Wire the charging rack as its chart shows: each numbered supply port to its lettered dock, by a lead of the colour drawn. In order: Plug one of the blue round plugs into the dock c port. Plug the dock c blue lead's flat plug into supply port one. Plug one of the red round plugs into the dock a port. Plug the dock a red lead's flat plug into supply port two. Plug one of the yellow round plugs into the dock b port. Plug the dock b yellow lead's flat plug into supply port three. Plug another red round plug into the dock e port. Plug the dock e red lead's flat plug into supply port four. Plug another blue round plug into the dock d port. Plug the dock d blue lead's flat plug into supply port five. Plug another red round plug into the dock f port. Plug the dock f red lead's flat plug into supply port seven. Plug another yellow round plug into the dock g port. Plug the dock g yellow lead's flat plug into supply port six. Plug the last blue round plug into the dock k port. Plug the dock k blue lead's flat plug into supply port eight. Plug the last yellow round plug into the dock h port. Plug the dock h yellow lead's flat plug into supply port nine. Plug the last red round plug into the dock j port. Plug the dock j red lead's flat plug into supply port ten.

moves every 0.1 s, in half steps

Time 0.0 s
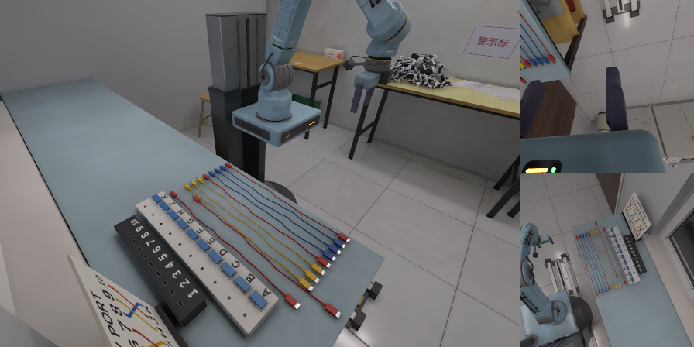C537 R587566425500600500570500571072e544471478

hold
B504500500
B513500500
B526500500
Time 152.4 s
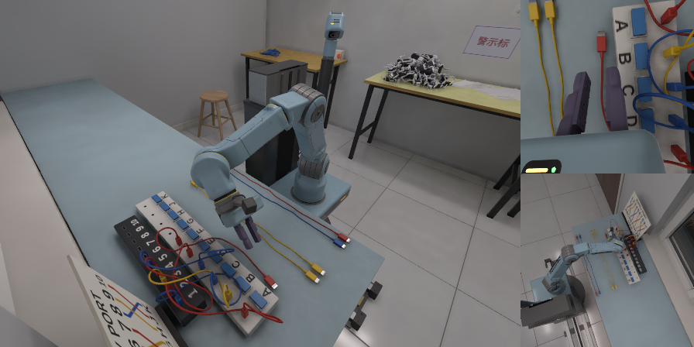C537 R504617334547569446433488426019e538564414

R506544491498516470500e480512492
R508544489500512477500e484512490
R510544487500508489500
R511540489500504494500
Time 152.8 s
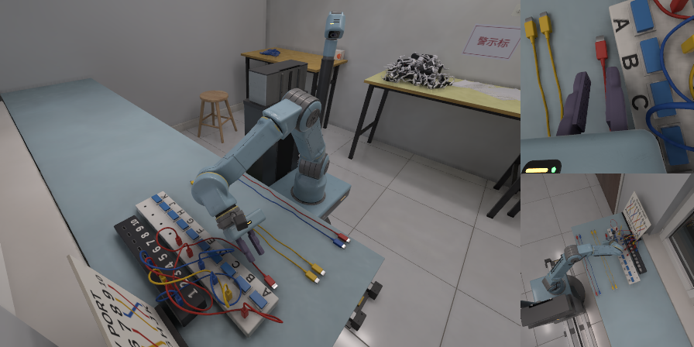C537 R505627332553561441425499433019e535567412

R507528493
R506514497
hold
R500500500
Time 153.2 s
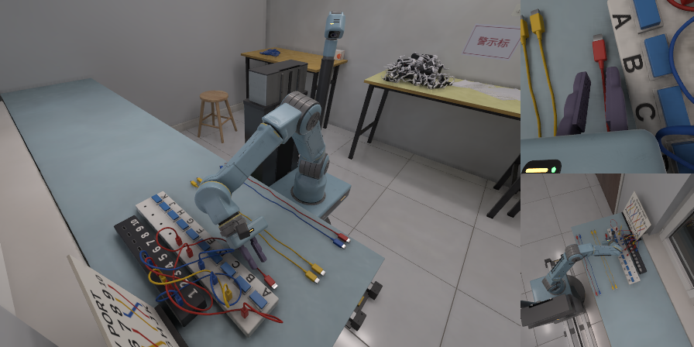C537 R506631331553560440425500434019e535568410

hold
R501500499
R510504490506500506500
R520508480510500510500
R525514474510500510500
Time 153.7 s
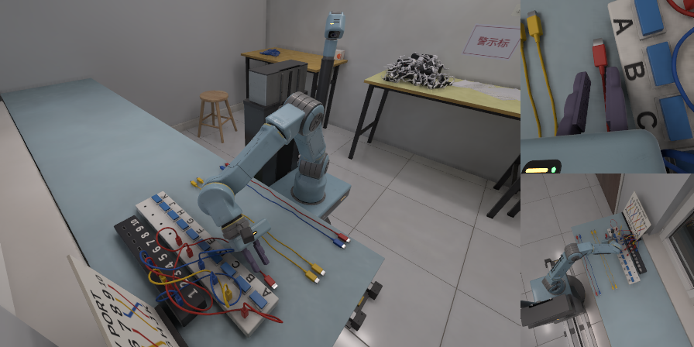C537 R509632328551564443425500434019e538568409

R522520474507502507500
R518522479504502504500
R511518489
R506514494
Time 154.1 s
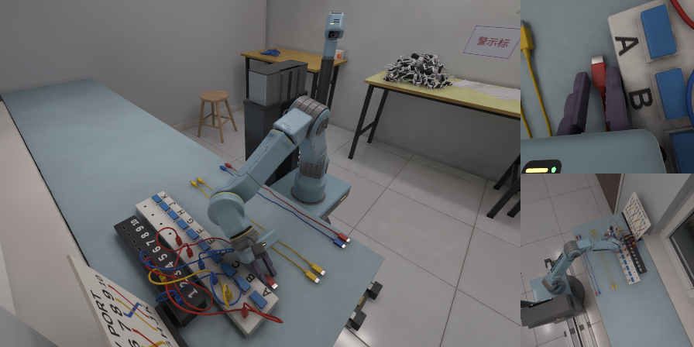C537 R512636324548568445425500434019e540569405

R504512496
R503508497
hold
hold
R501504499500500500491
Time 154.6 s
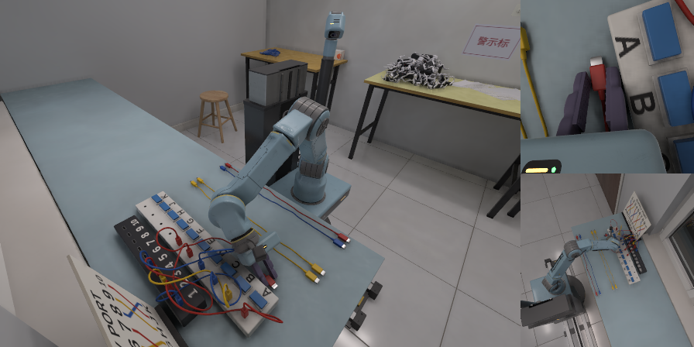C537 R513637323548568444425500434019e540570405

R501504499500498500491
R501504499500500500482
hold
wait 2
R501500499
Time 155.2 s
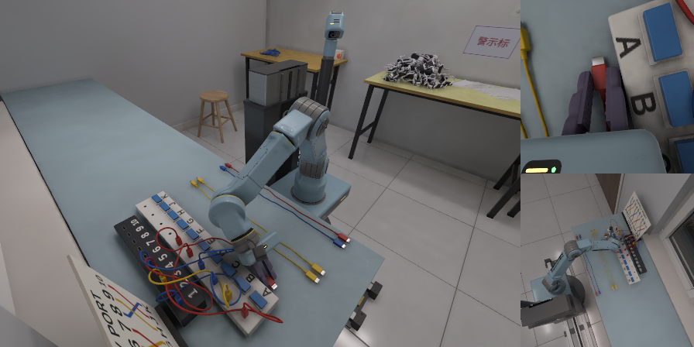C537 R513637323548568444425500434015e540570405

R501494499
R499480499501498501500
R497462500501496504500
R494450503500492511500
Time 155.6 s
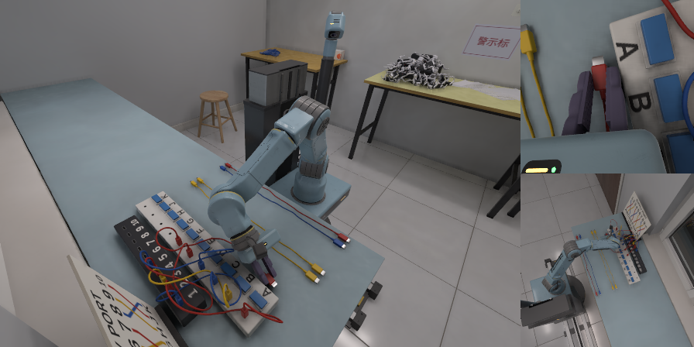C537 R513634323548569445425499434015e541569406

R490444504499486518500
R487440504500482523500
R486438503502480527500
R484436504502478530500
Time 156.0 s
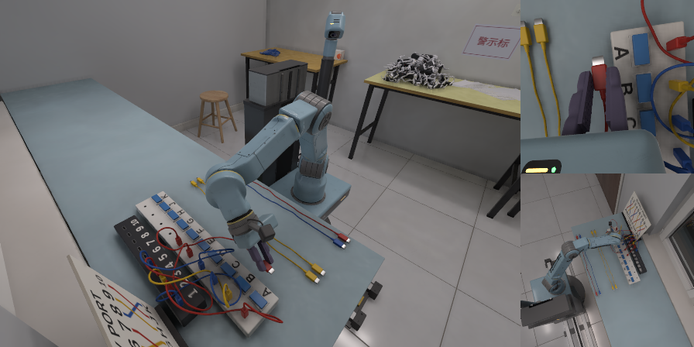C537 R510620324542577452436487424015e543566408

R483438503502478530500
R482440504500478531500
R479444504499478530500
R468456507500480528500
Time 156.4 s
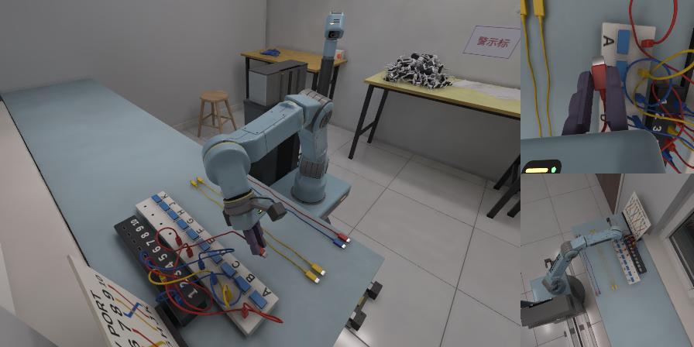C537 R506607325531585458454475415015e543566409

R453474510502480530500
R442488513502478530500
R432496515502478530500
R431500516500478528500
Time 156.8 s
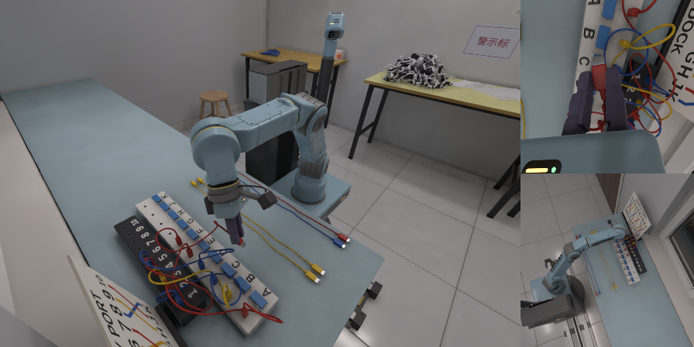C537 R494603328517591463475468409015e538568408

R431502516500478531500
R428502516500478531500
R428500516502478530500
R429500515502478530500
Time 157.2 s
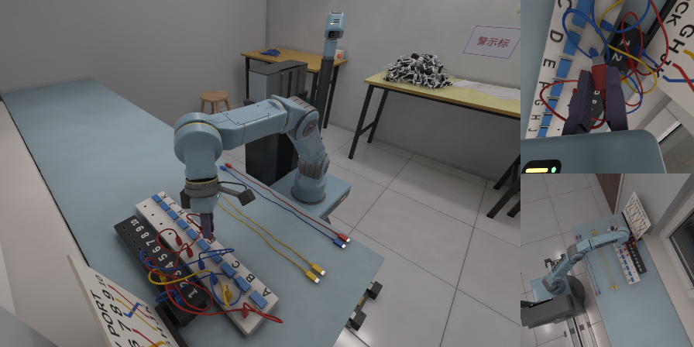C537 R478603332502594465499465406015e533571407

R429500515500478531500
R428500516500478531500
R428500516500478531500
R429500515499480530500
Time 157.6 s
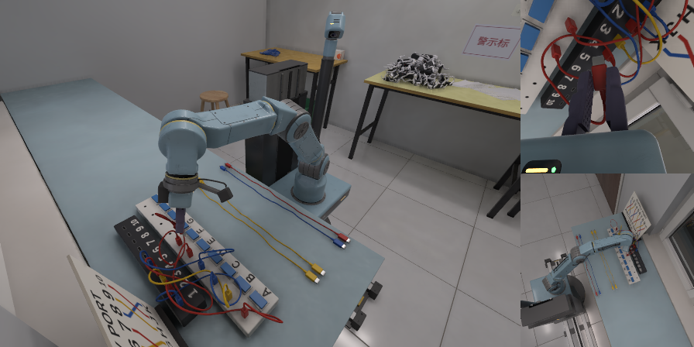C537 R462603336486593465523469408015e528573408

R432498515500480528500
R431498516502478530500
R429498515500478531500
R431500513499478530500
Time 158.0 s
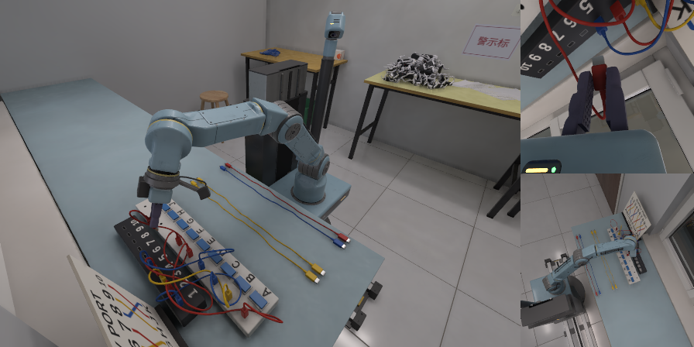C537 R447603339472588462545477414015e522574410

R434500513500478531500
R445510510500478531500
R459524508500478531500
R476540504500480528500
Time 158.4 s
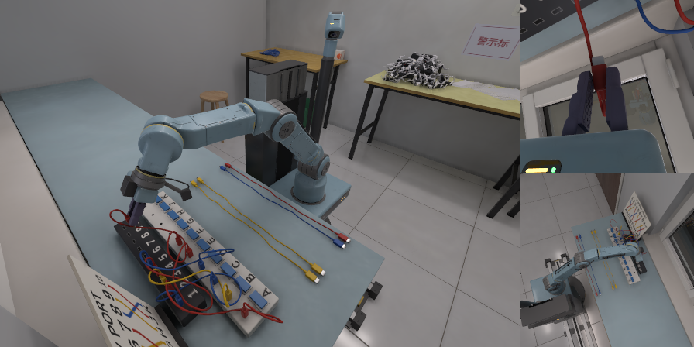C537 R435605341459580456563490423015e520574413

R492552500500482525500
R499554499500486520500
R500552500500492511500
R501544501
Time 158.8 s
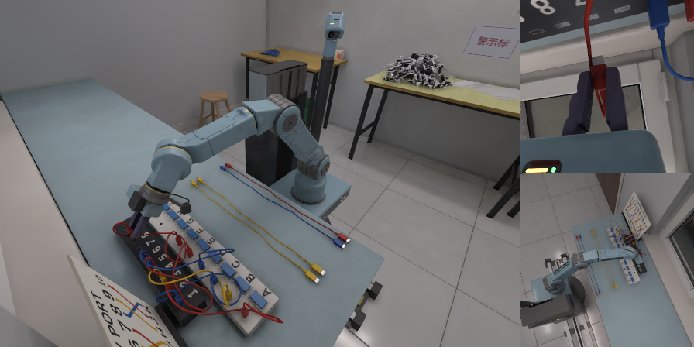C537 R433617341453574452572500430015e521571415

R501528501499500501500
R501516499
hold
hold
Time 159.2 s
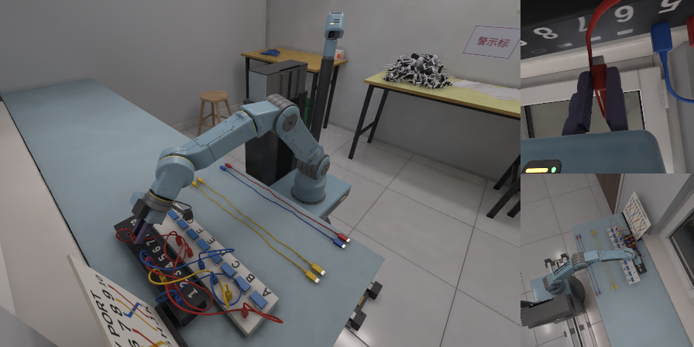C537 R433621341452573451572500430015e521571415

hold
R506504497497500503500
R508510494496500507500
R506516494
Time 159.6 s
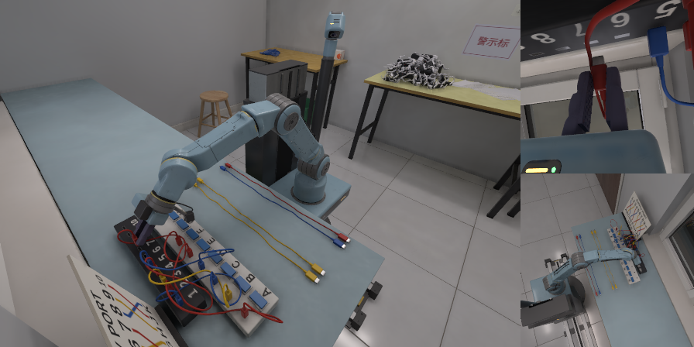C537 R434622340451571450572501430015e522571415

R503520497499500501500
R499516501
R494508506
R493504507
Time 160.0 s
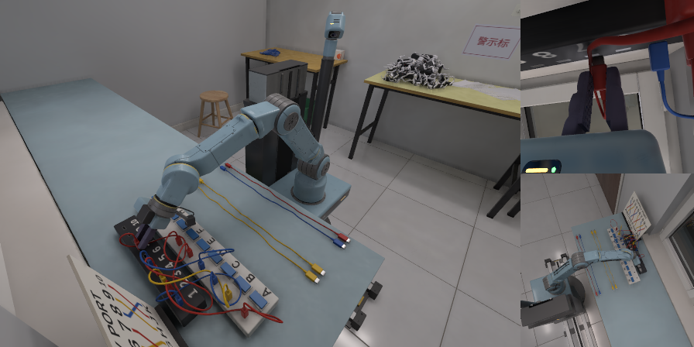C537 R434625341450571450572501430015e522571416

R494502506
R496504504
R499506501
hold
